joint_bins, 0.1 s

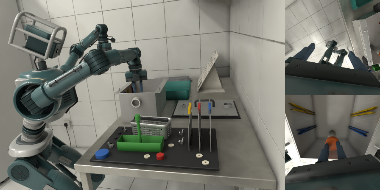R joints 116 13 -105 78 -63 86 -23, 486 -22 157, 1 1 -100, 99 -11 1, 24. L joints 158 64 -119 106 -54 114 -108, 324 329 303, 0 0 -100, 49 -87 0, 110. Torso joints 265. Base. Camera 406 -1139 464, 9 96 -27, 99 -12 -10

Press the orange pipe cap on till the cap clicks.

131 128 129 126 131 131 127 56 129 128 128 129 128 128 129 255 128 128 128 128
